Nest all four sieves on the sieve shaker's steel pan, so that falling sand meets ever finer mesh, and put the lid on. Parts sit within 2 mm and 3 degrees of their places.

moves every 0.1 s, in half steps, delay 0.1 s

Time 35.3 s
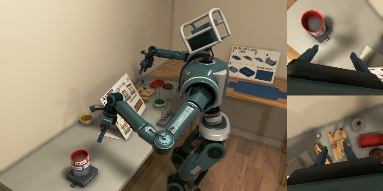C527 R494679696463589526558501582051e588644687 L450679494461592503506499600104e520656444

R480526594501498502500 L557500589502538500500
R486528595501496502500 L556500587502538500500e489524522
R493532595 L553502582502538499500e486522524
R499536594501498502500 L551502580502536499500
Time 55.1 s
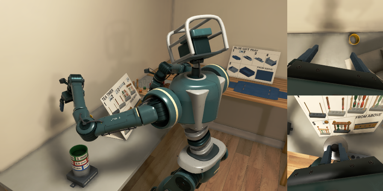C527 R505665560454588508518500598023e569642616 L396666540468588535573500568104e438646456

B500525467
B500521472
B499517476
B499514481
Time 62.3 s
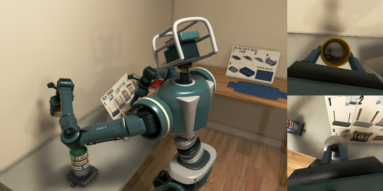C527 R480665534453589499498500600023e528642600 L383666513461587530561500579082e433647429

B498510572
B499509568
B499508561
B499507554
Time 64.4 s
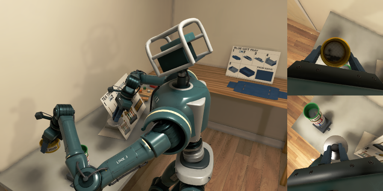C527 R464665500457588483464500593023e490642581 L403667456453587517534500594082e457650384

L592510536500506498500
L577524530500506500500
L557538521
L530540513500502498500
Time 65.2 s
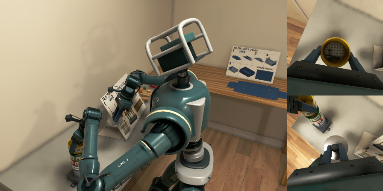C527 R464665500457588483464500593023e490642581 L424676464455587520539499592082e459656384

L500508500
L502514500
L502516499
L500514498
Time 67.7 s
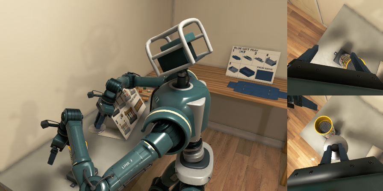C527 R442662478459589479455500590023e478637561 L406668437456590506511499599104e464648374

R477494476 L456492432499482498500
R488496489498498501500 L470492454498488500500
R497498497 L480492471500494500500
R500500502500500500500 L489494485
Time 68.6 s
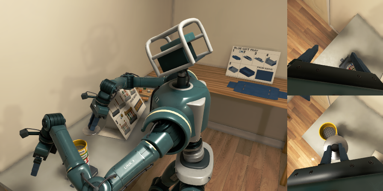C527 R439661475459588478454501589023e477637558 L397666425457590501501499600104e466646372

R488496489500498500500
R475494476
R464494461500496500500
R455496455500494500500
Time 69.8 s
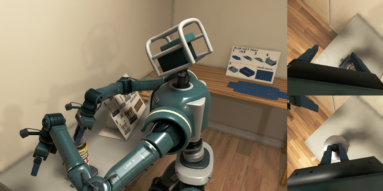C527 R425668460460588475450501587023e474638543 L397666425457590501501499600104e466646372

R500516500
R500512502
R500512502
R500512500
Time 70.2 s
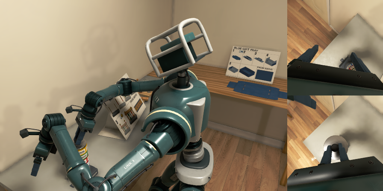C527 R425671461460588475450501587023e474639543 L397666425457590501501499600104e466646372

R500508500
hold
hold
R500502500500498498515
hold
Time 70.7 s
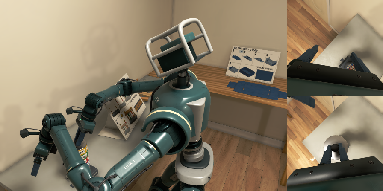C527 R425672461460588475450501586023e474640543 L398666425457590501501499600104e466646372

hold
hold
hold
hold
R500482500500502500540
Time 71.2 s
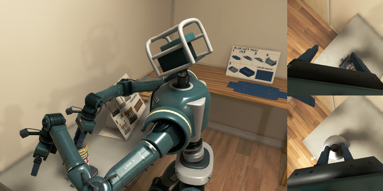C527 R425672461460588475449501586038e474640543 L397666425457590501501499600104e466646372

R501462502500502500540
R512448521500504500540
R523442544500508500500
R531450563500508500500
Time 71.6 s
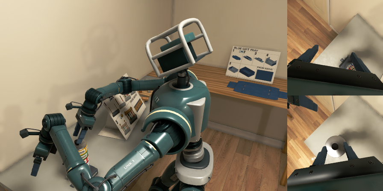C527 R427663464460588476452501588063e474635547 L397666424457590501501499600104e466646372

R536462568500508500500
R531470561500508500500
R526474549500506498500
R519480535502504499500
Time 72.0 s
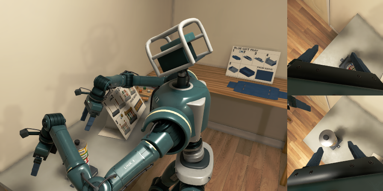C527 R433655478458588478457501590080e477632559 L398666425457590501501499600104e466646372

R511484523
R506492510
R501498502500500500500
hold
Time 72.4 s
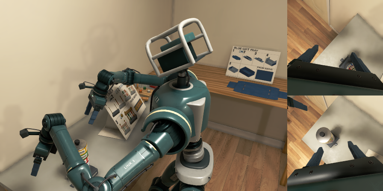C527 R436652482458588480458501591080e478631561 L397666425457590501501499600104e466646372

hold
hold
R500500500
hold
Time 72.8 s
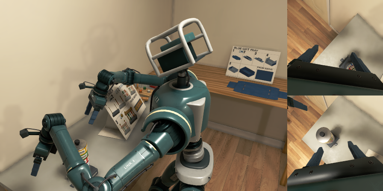C527 R436652482458588480458501591080e478631561 L397666425457590501501499600104e466646372

hold
hold
hold
hold
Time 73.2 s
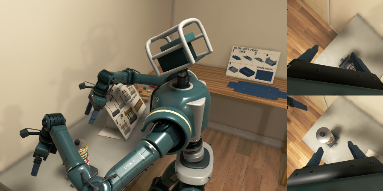C527 R436652482458588480458501591080e478631561 L397666425457590501501499600104e466646372

done
